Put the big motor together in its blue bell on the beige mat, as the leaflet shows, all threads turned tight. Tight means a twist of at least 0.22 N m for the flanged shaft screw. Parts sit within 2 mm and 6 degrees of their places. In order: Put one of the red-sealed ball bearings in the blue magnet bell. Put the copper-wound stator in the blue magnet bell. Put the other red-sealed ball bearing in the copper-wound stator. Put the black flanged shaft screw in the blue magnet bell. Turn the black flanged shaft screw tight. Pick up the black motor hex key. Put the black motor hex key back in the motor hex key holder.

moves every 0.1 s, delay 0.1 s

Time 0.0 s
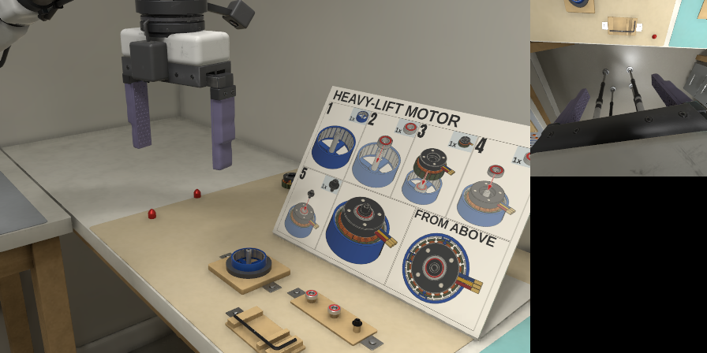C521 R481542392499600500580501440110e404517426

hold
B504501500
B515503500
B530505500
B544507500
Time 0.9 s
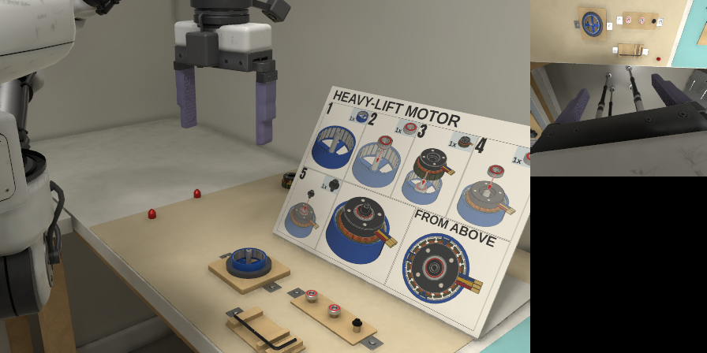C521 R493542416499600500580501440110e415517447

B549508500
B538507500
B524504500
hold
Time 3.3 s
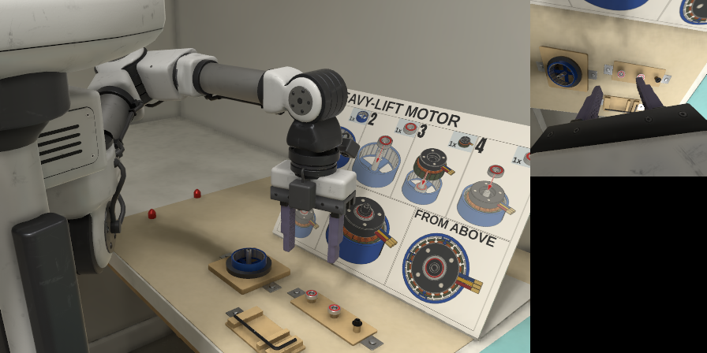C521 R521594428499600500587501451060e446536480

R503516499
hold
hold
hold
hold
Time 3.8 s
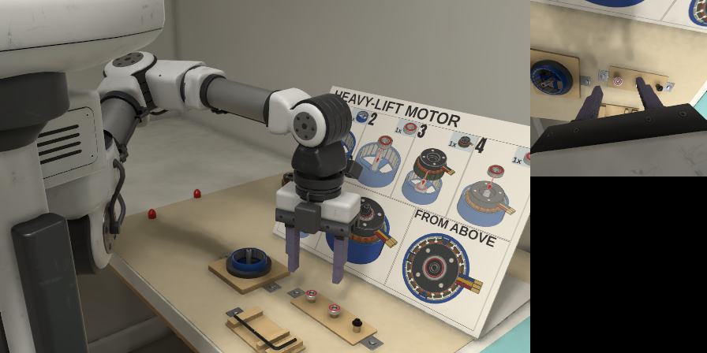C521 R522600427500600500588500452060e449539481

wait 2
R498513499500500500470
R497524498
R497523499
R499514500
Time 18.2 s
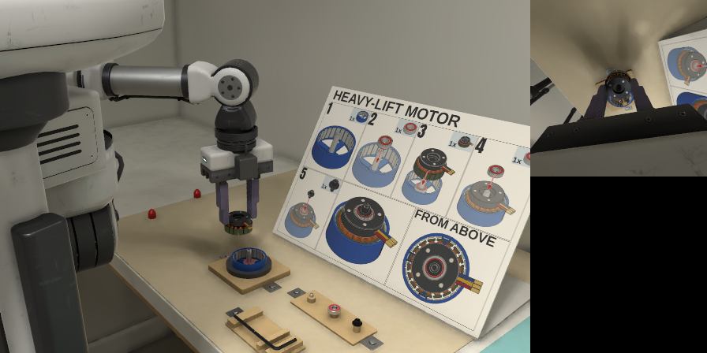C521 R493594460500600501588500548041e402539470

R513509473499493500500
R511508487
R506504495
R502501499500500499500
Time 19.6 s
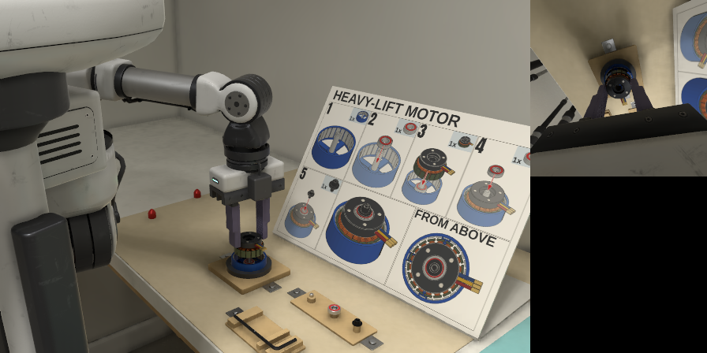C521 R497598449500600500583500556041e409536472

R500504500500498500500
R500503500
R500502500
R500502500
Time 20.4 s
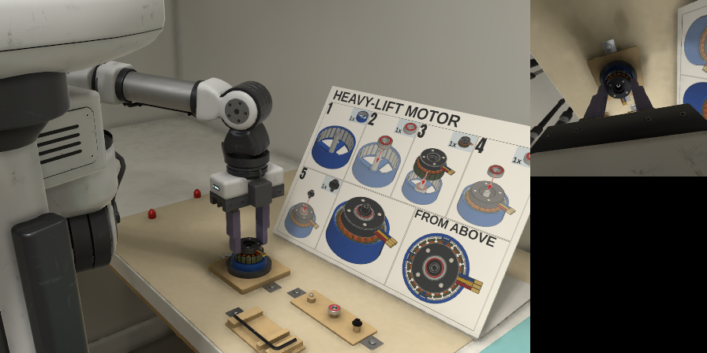C521 R497600449500600500582500557041e409537473

hold
hold
hold
R500504500
R500508500
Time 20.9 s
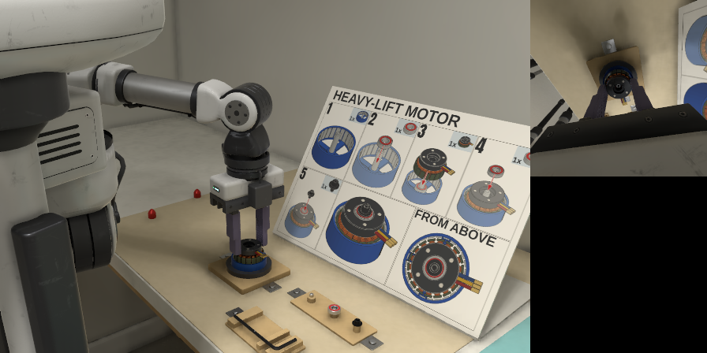C521 R497601449500600500582500557041e409537473

R500507500
R500504500
hold
hold
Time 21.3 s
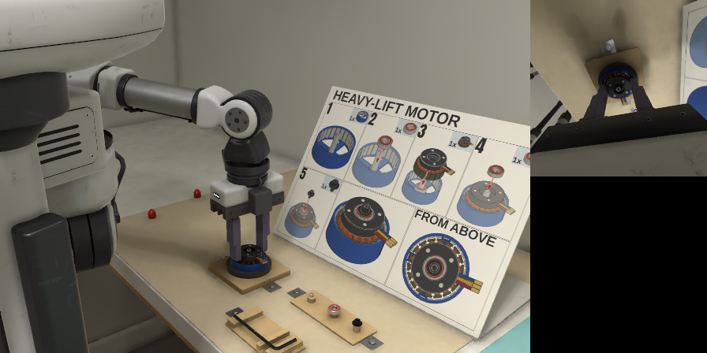C521 R497604449500600500582500557041e409538473

R500501500500500500510
R500501500500500500508
hold
hold
R500499500
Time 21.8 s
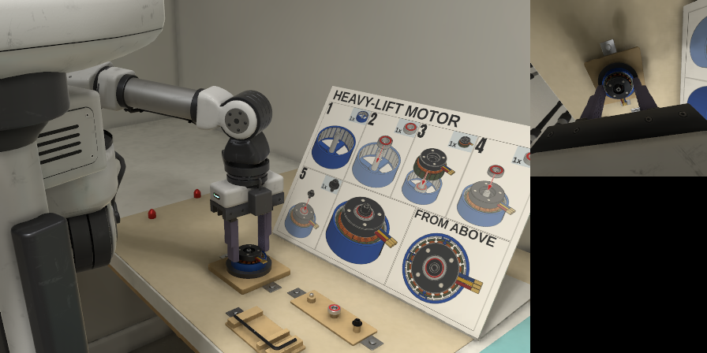C521 R497604449500600500582500557049e409538473

R500493500
R501488499500499500500
R508487492500494500500
R516489483500488500500
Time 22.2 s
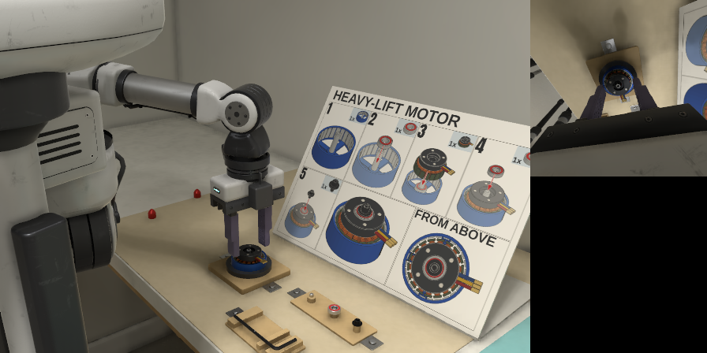C521 R497601449500600500581500559049e409537473

R526494473500481500500e540494512
R534498466500475500500e555505518
R540501461499471500500e566503515
R541503459499470500500e569502510
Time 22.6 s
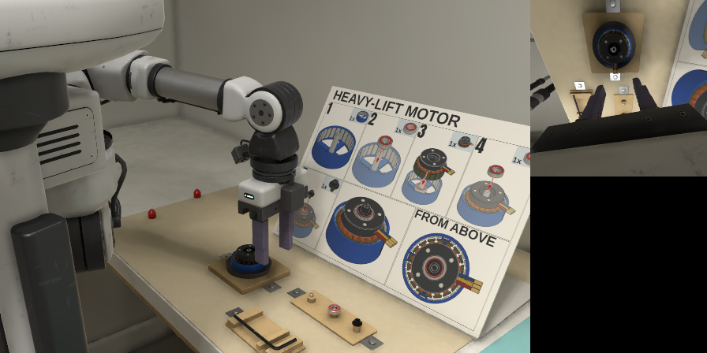C521 R509598437500600500560500580049e425534477

R539505459500471500500e568503505
R535508463500473500500e561499498
R528509472499478500500e546496494
R519509481500485499500e531503497
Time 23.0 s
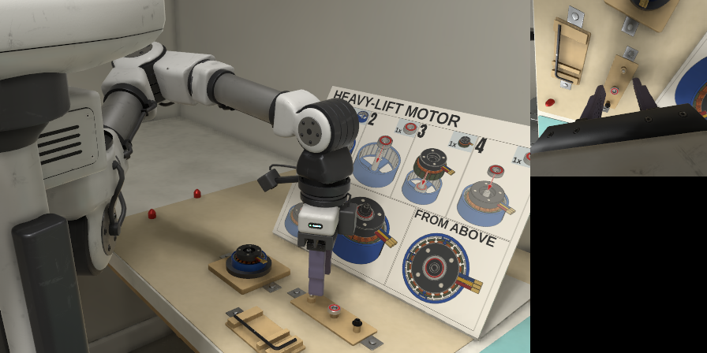C521 R525601421499600500524500597049e453534479

R509506490500492499500e516507500
R503503497
hold
hold
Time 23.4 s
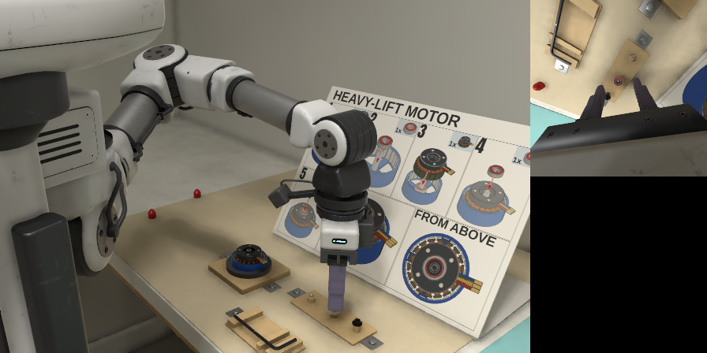C521 R528603417500600500514500599049e462535478

hold
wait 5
R500505499500500500478
R499510499
R499512500
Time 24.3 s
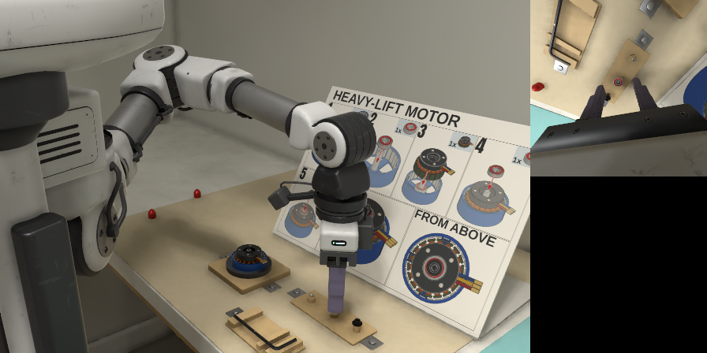C521 R528605417500600500514500599049e462536479

R500511500
hold
R500502500
hold
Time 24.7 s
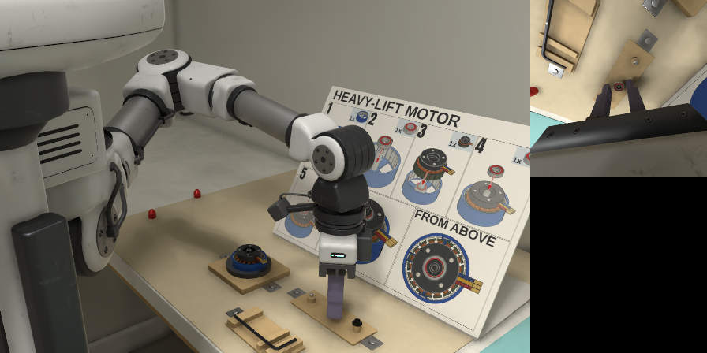C521 R528608417500600500514500599027e463538479

hold
hold
hold
R500500500500500500473
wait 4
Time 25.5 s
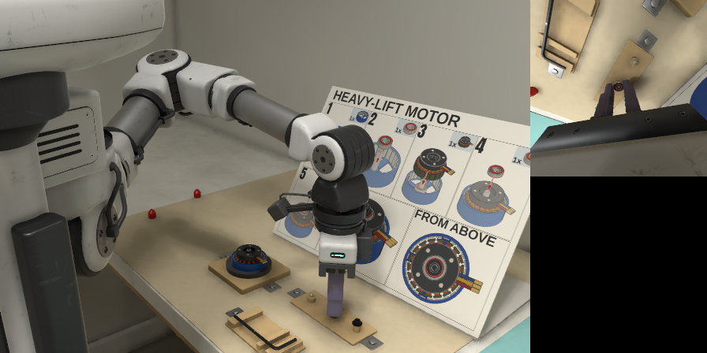C521 R528608417500600500514500599018e463538479

hold
R500498500
R500494500
R497489503500498500500
R491486509500494500500
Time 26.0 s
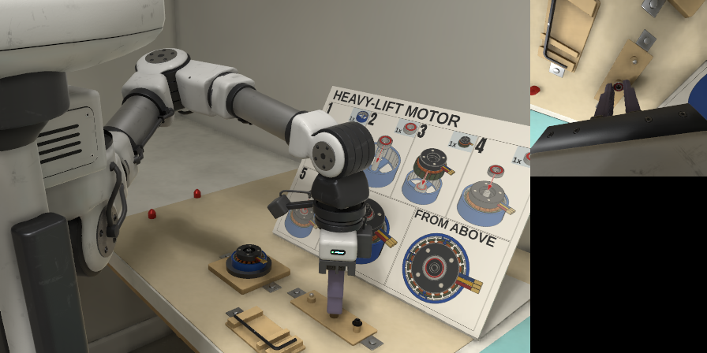C521 R528606417500600500514500599018e463537479

R482486518500487500500
R472487529500479500500
R465488537500474500500
R459491542500471501500
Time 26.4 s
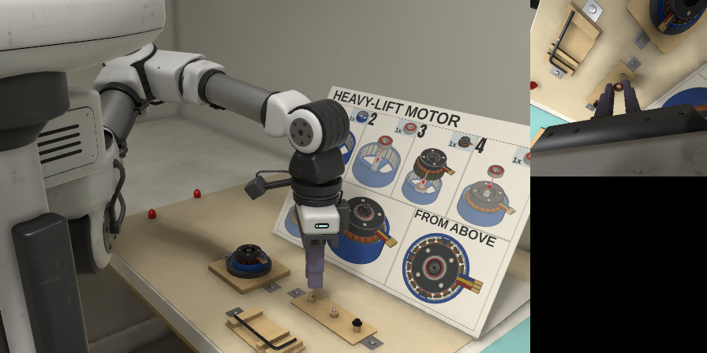C521 R519601426501600500491500600018e449534480

R459494542500470501500
R460497540500470500500
R466500535500475500500
R474503527500481501500
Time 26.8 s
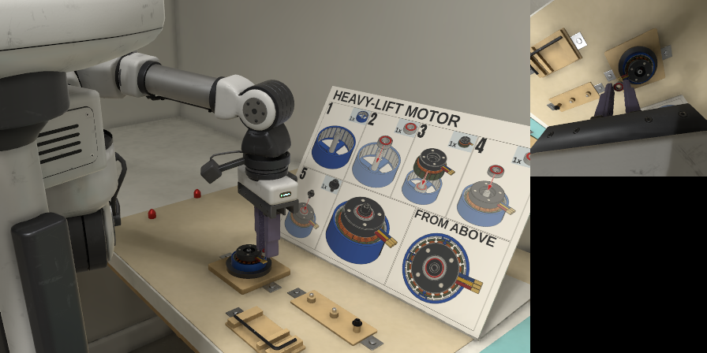C521 R503598444501600500450500586018e420533476

R485505517500488501500
R494503507
hold
hold
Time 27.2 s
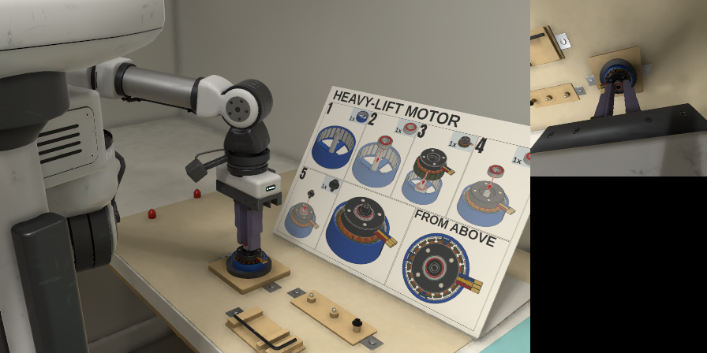C521 R497600449500600500438500578018e409533472

hold
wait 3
R500501500
R500503500
R500503500
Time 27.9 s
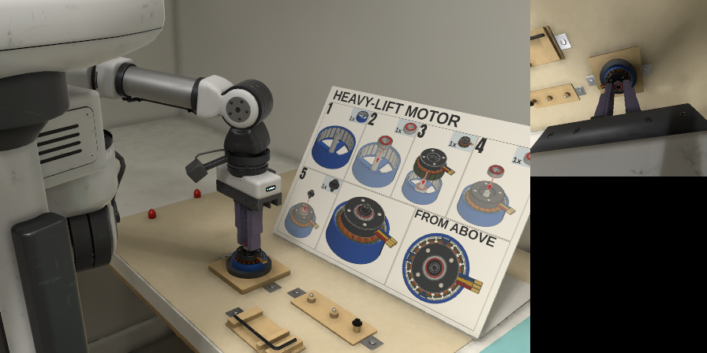C521 R497600449500600500438500579018e409533472

R500503499
R500502499
R500502500
R500502500
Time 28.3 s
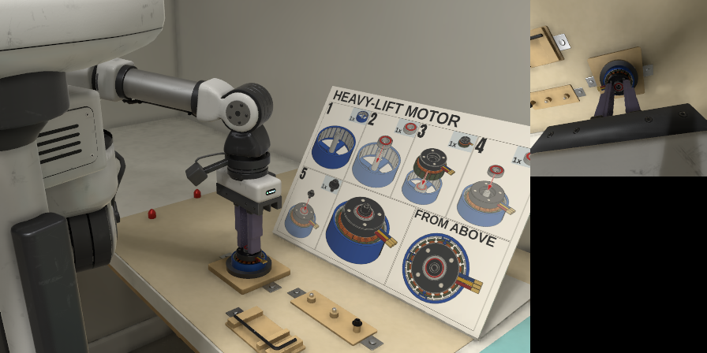C521 R497601449500600500438500579018e410534472

R500502500
R500502500
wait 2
R500500500500500500510
R500500500500500500506
hold
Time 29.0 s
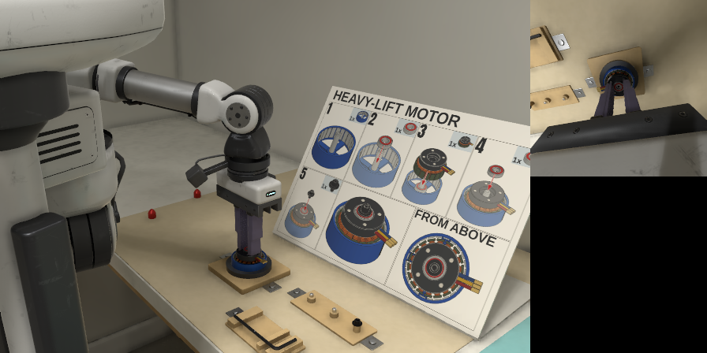C521 R497602449500600500438500579018e410534472

hold
hold
hold
R500498500
R500494500
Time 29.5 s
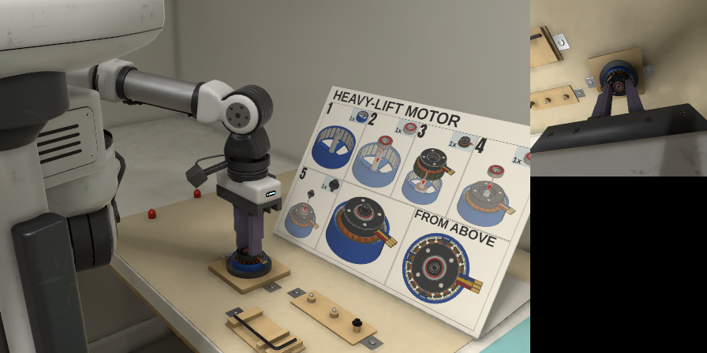C521 R497602449500600500438500579024e410534472

R503491497500498500500
R510491490500496500500e513501506
R519493480500493500500e528508514
R528496470500490500500e543502516
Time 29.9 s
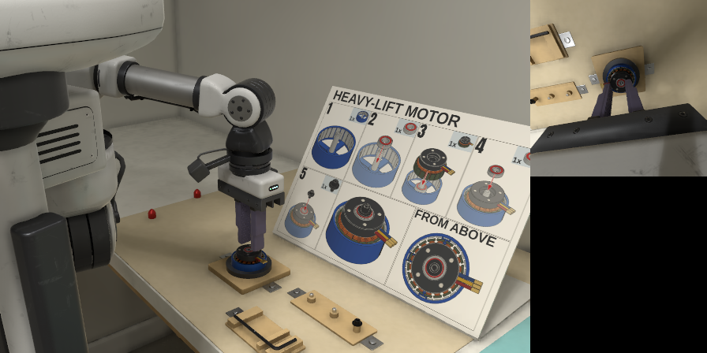C521 R499599447500600500436500577024e412533473

R534498463500488500500e556499515
R538500459500487500500e565500513
R540503458499486500500e570506510
R540504457499485500500e571506504
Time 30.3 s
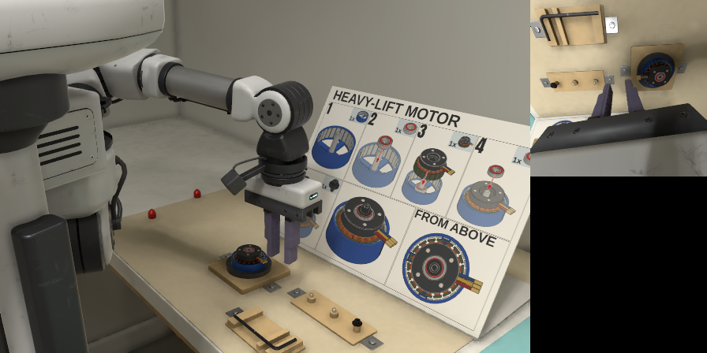C521 R512598433500600500424499565024e434534479

R539505458500485500500e568500496
R537506460500486500500e562494489
R531507466500489499500
R523509475500492499500
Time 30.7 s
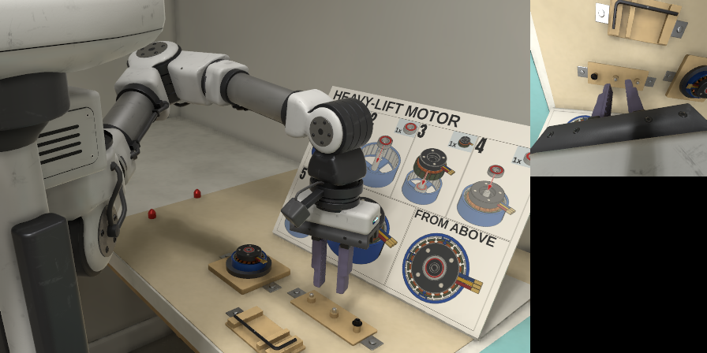C521 R528600415499600500412499548024e463534478

R514507486500495499500
R505504494
R501501499
R500500500499500500500
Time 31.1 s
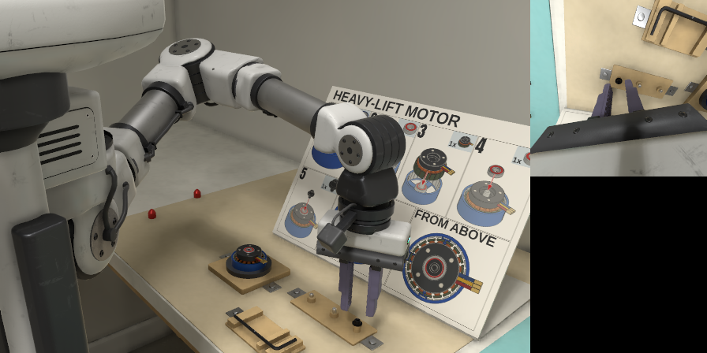C521 R535603408500600501409500541024e474533474

hold
hold
hold
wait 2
R499505501500492500491e501510503
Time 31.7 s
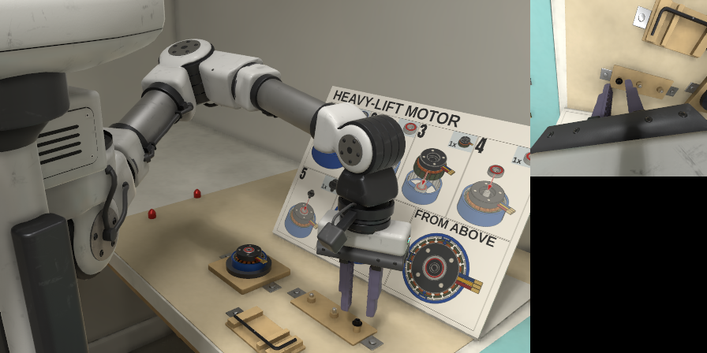C521 R535603408500600500409500541024e474533474

R499510501500486500500e503518505
R500512500500489500500e504516504
R500511500e503509502
hold
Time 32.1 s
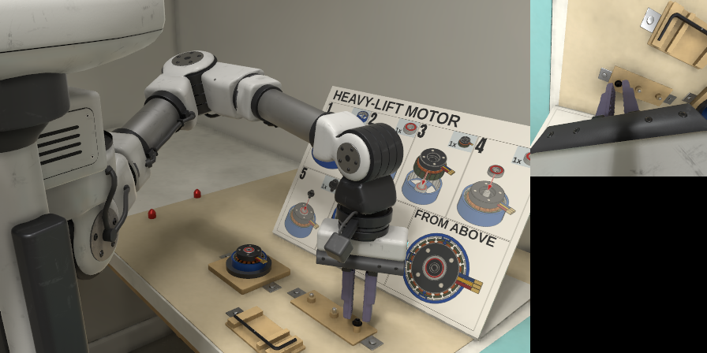C521 R535606408500600500404500528015e474538476

R500502500
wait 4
R500500500500500500485
hold
hold
hold
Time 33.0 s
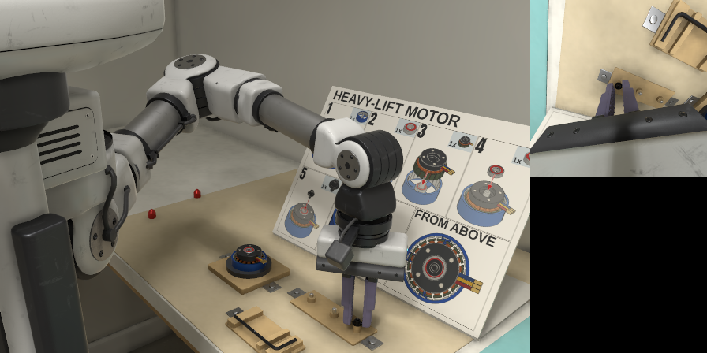C521 R535607408500600500404500528015e475539476

hold
hold
R500497500
R500492500
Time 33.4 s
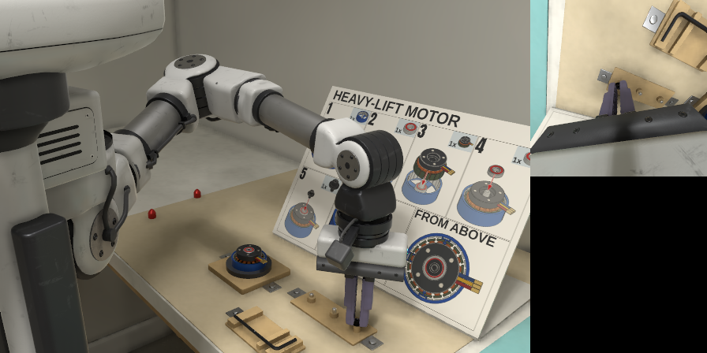C521 R535607408500600500404500528007e475539476

R497488503500498500500
R491486509500493500500
R482486519500486500500
R473488529500480500500
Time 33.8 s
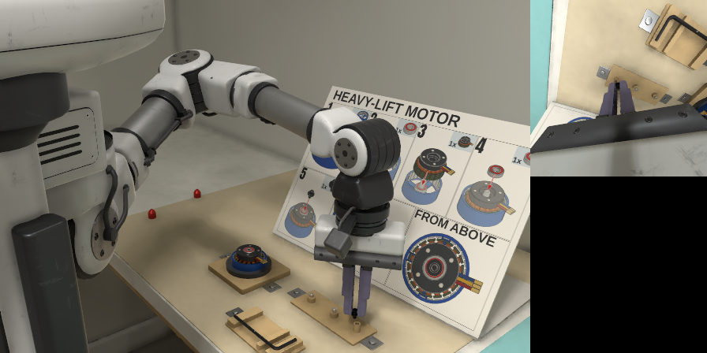C521 R533603410500600500403500524007e472537476

R466490537500475500500
R462491541500471501500e435496505
R460493542500470501500
R459495543500469501500
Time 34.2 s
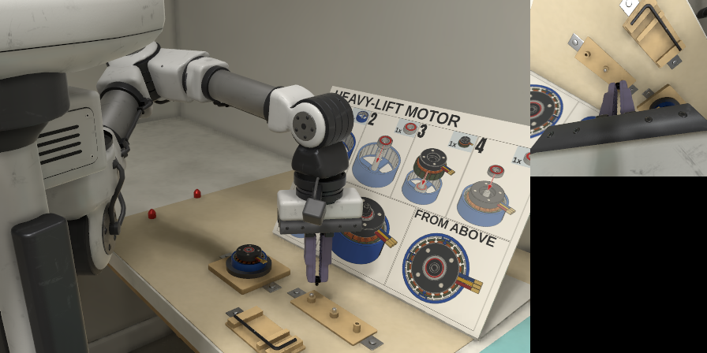C521 R520598424500600500401500489007e448534479

R461496542500470500500
R463498539500472500500
R469501534500476501500e451503486
R476504526501482501500e466504489
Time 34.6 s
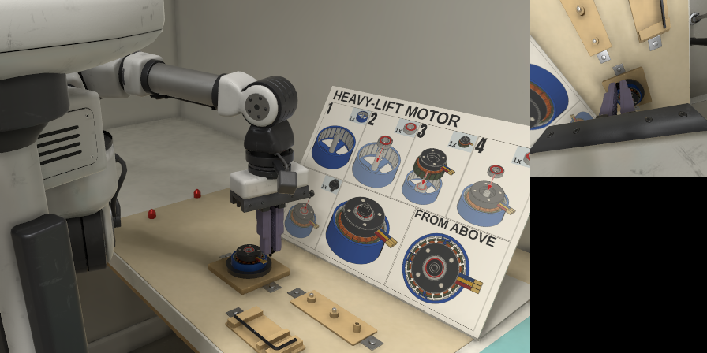C521 R504597442501600499415500448007e419533475

R485504516501489501500
hold
R499501501500499500500
hold
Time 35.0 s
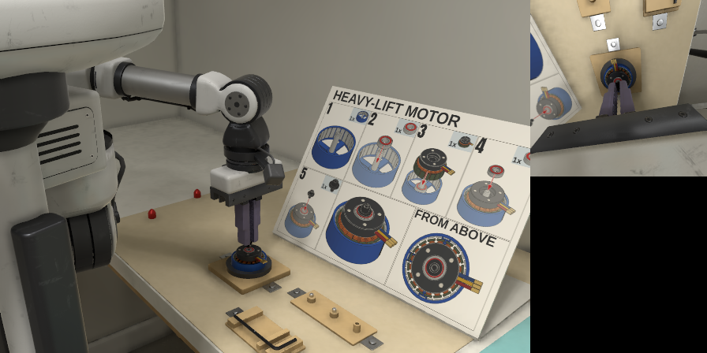C521 R497598449500600500426500433007e409534472

R500500500
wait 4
R501501500
R501502500
R501503500
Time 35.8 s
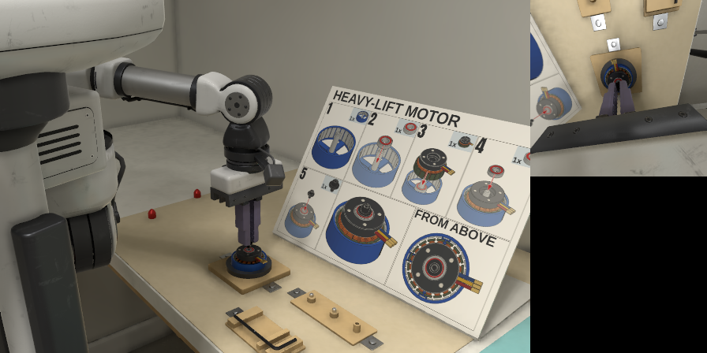C521 R497598449500600500426500433007e409534472

R500503500
R500503500
R500503500
R500502500
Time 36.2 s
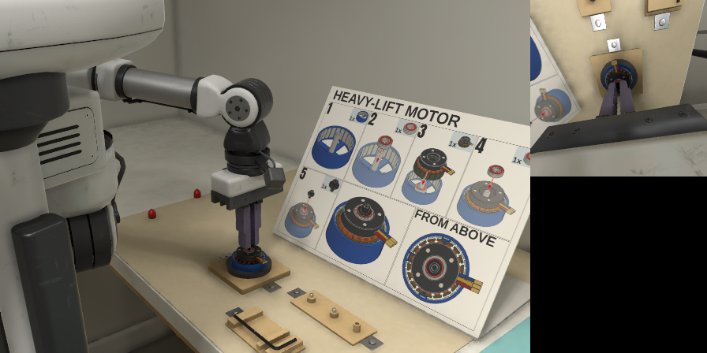C521 R497599449500600500426500433007e409535472

R500502500
hold
hold
R500501500500525500500
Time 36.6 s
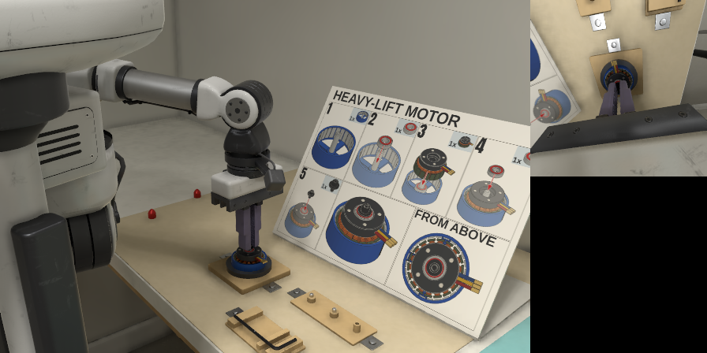C521 R497600449500600500426500433007e409535472

R500501500500550500500
R500501500500561500500
R500501500500561500500e502527509
R500501500501562500500
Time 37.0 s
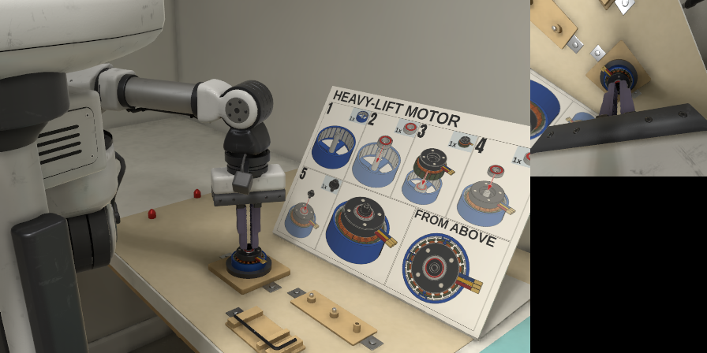C521 R497600449500600500400500494007e410541475

R500501500501562500500
R500501501500562500500e504526506
R500501501500562500500
R500501500500562500500e501510502
